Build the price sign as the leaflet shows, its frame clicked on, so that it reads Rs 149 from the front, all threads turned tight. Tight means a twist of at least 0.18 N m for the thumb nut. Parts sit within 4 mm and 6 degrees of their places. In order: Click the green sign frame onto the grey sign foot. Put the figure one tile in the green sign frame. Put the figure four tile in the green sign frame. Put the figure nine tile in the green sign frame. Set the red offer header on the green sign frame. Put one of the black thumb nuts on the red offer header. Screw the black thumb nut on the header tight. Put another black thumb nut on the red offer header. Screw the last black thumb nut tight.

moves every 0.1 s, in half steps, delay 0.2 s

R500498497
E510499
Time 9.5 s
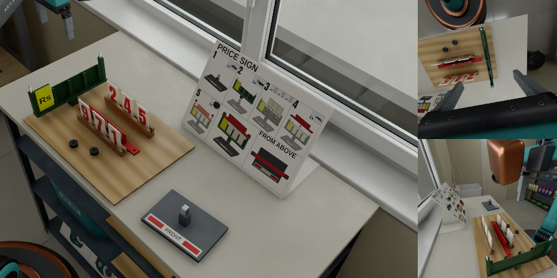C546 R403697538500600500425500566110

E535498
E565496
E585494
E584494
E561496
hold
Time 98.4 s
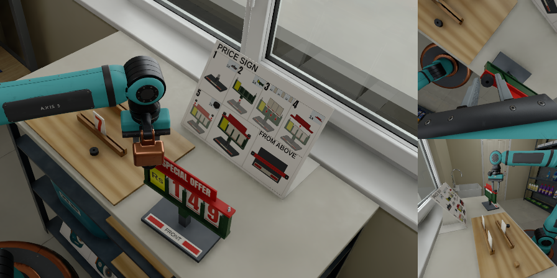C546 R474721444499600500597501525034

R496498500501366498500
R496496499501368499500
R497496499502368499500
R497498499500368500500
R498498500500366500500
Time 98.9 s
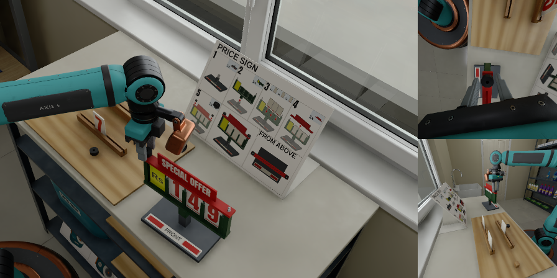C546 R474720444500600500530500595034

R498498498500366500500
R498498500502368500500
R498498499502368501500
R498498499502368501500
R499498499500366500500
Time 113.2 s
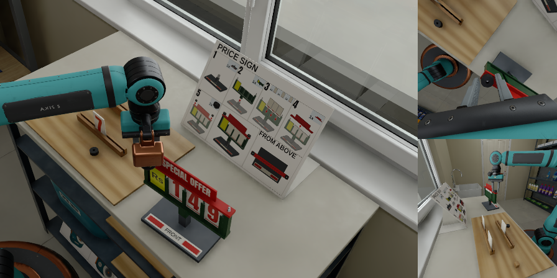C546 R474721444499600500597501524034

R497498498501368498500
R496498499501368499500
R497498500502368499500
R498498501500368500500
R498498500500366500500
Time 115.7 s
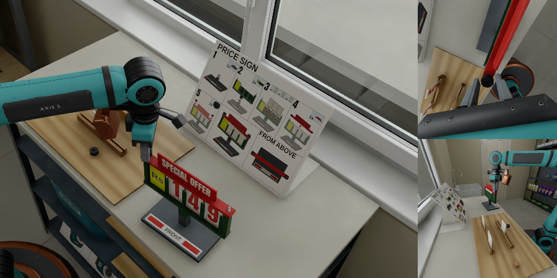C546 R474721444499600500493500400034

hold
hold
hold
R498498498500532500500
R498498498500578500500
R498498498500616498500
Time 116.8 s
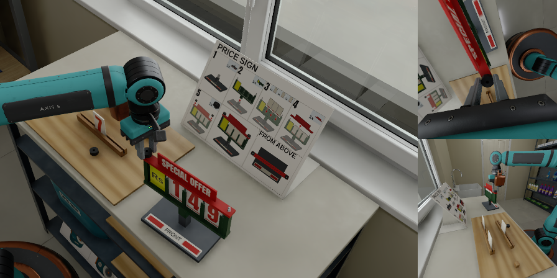C546 R474721444500600500418500442026

R498498499500636500500
R498498500500636500500
R498498498500636500500
R497498499500636500500
R497498499500636500500
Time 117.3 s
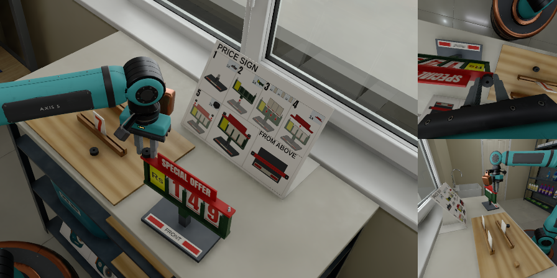C546 R474721444500600500409500541026

R497498500500636500500
R498498499498636499500
R498498499498636499500
R498498500498638500500
R498498500498638500500
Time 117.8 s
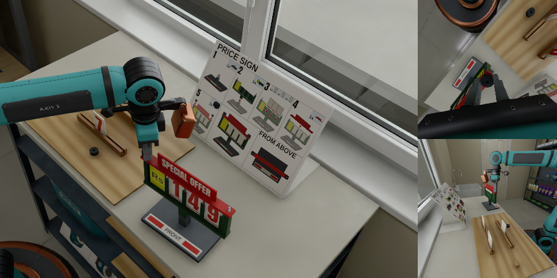C546 R474721444500600500488500599026

R498498498498634500500
R497498499498610501500
R497498500498582501500
R497498500499558501500
R498498499499548502500
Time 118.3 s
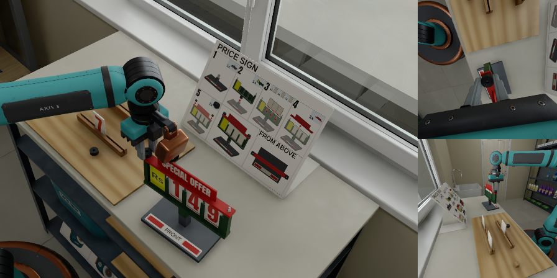C546 R474721444500600500575500567026

R498498499499544502500
R498498499499544502500
R498498499500558500500
R498498499500588500500
R498498499499614502500
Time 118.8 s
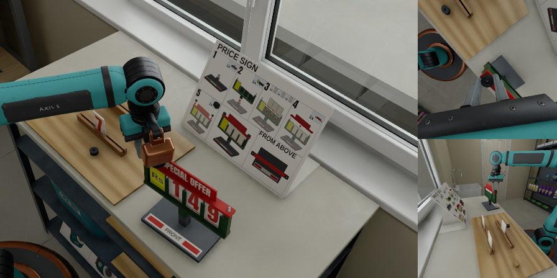C546 R474721444500600500594500535026

R498498500500630500500
R498498500500634500500
R498498498500636500500
R497498499500626500500
R497498500500586500500
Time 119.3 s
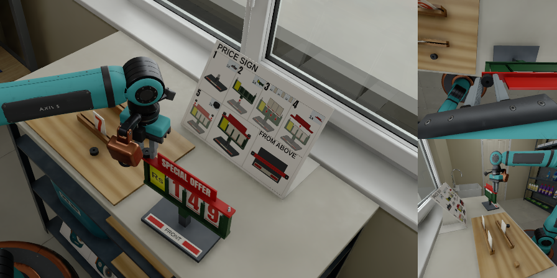C546 R474721444500600500586500449026

R497498500500542500500
hold
hold
hold
R498498499500486500510
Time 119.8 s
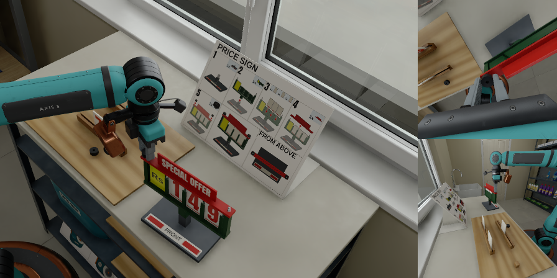C546 R474721444500600500553500415026

R498498499500464500508
R498498499500428500500
R496498499500398500500
R496496499500376500500
R497496500500370500500
R497498499500368500500
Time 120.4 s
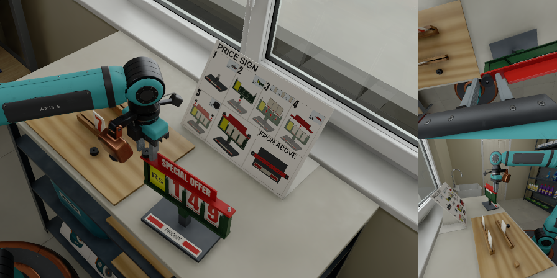C546 R474721444500600500579500439034

R498498499500368500500
R498498498500366500500
R498498500500366500500
R498498499500366500500
R497498501500368500500
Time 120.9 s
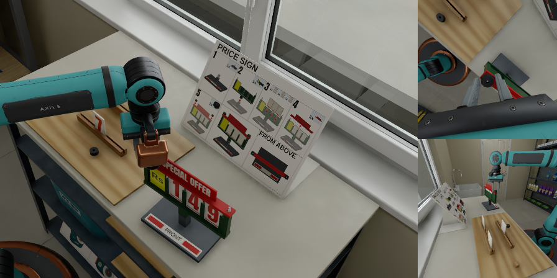C546 R474721444499600500594501534034

R497498500501368499500
R497498500502368499500
R497498499502368499500
R498498498500368500500
R498498498500366500500
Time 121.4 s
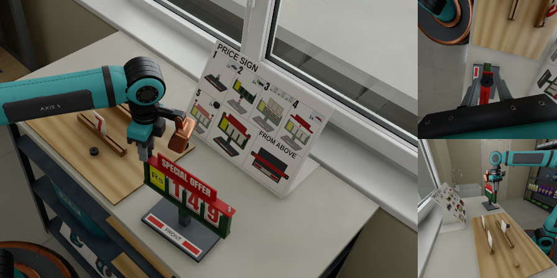C546 R474721444500600500521500598034

R498498500500366500500
R498496499502366501500
R497496501502368501500
R497498500501368501500
R497498499500368500500
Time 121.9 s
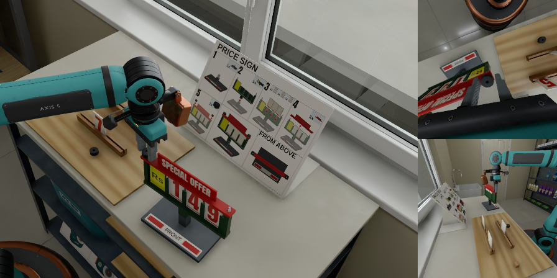C546 R474721444500600499428500570034

R497498499500368500500
R498498498500368500500
R498498498500366500500
R498498500500366500500
R498498499500366500500
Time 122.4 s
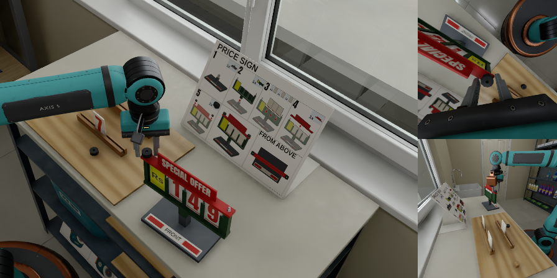C546 R474721444500600500403500477034

R497498500502368501500
R497498500501370501500
R497496499500400500500
R497498499498442501500
hold
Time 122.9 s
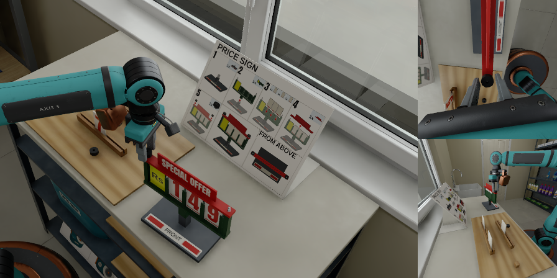C546 R474721444500600500468500405034

hold
hold
R498496498500502500466
hold
hold
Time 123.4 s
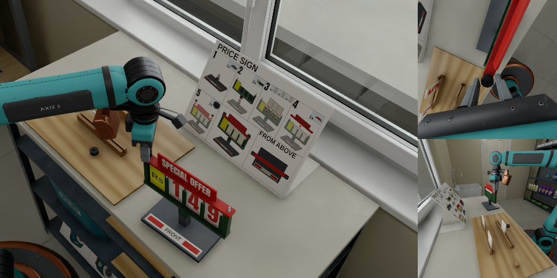C546 R474721444499600500493500400034

hold
hold
R498498500500532500500
R498498500500574498500
R498498500500612498500
R498498499500626498500
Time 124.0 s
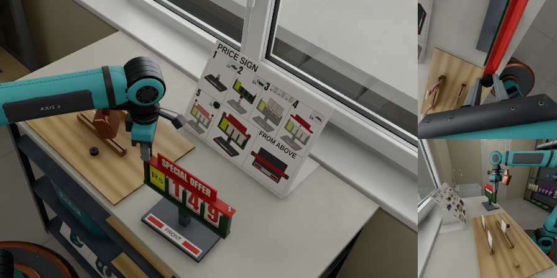C546 R474721444499600500488500401025

R497498499499630498500
R497498500499632498500
R499498499500632500500
R498498499500632500500
R498498499500632500500
